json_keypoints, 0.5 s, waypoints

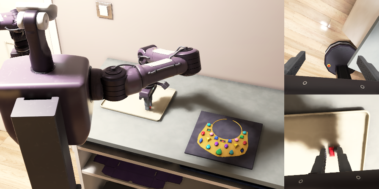R 441 -336 21, 0 0 -100, -94 35 0, 22. L 477 194 200, 0 0 -100, 0 -100 0, 110. Base. Camera -1090 -348 1320, 78 2 -63, 0 -100 -3
{"right": {"points": [441.2, -336.7, 141.0, 461.1, -343.8, 21.0, 421.4, -329.0, 21.0]}, "left": {"points": [477.3, 193.5, 320.2, 477.0, 128.6, 200.1, 477.0, 258.6, 200.2]}, "base": [0.0, 0.0, 0.000]}

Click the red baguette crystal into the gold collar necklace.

{"right": {"points": [441.4, -337.3, 142.1, 450.9, -340.6, 22.1, 431.9, -333.4, 22.1]}, "left": {"points": [477.1, 193.6, 320.2, 477.0, 128.7, 200.2, 477.0, 258.7, 200.2]}}
